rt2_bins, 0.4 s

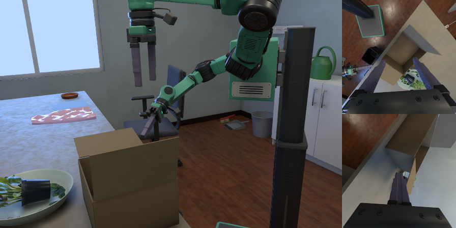R 442 207 150, 13 84 -52, -7 53 84, 0. L 300 451 419, 0 0 -100, 0 100 0, 80. Camera -28 1123 547, 34 -89 -29, -94 -35 -3

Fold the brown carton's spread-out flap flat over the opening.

0 129 129 123 131 127 127 255 128 128 128 128 128 128 0
